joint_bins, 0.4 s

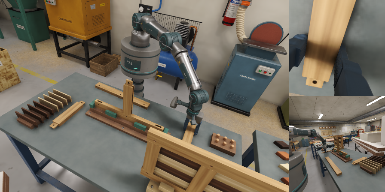R joints -48 84 37 0 58 -129, 534 559 774, 0 0 -100, -4 -100 0, 49. Torso joints 255. Base. Camera 1276 507 1535, -74 -24 -63, -39 92 10

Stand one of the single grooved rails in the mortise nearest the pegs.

126 106 154 128 125 131 114 128 128 128 128
